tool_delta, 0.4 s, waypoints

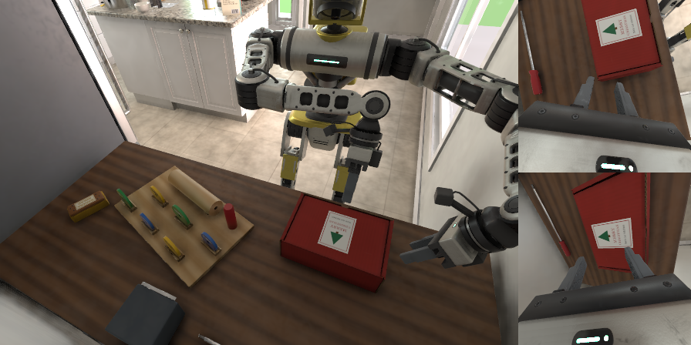R 188 518 434, -20 88 -43, 38 47 80, 70. L 285 534 280, -47 86 22, 73 24 64, 38. Base. Camera 1519, -4 71 70, 100 6 0

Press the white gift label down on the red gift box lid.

done
